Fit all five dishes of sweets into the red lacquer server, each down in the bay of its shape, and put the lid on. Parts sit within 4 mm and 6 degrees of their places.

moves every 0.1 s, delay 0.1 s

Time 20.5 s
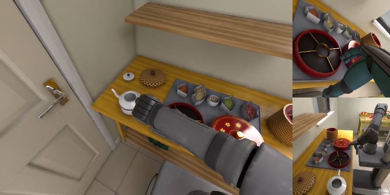C552 R525617310500600500591500542073t513497604i518582605m503582605e551547240

hold
hold
hold
hold
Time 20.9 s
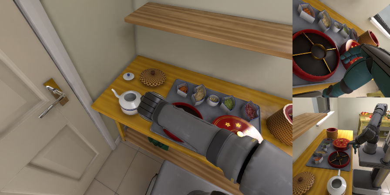C552 R527617311500600500592500539073t513497604i518582605m503582605e551547240

hold
hold
R502500500
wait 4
R507499503500502500500
R514499507500504500500
R528500515500508501500
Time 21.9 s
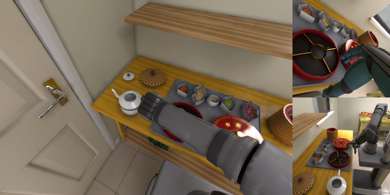C552 R528617312500600500592500538073t513497604i518582605m503582605e551547240

R542501522500513501500
R556504529500517500500
R565508534500520500500
R570512536500522500500
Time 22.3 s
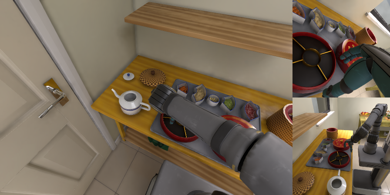C552 R539618318500600500596500527073t513497604i518582605m503582605e550547243

R573516537500522500500
R574518537500523500500
R574519537501523499500e482511549
R574519538501523499500
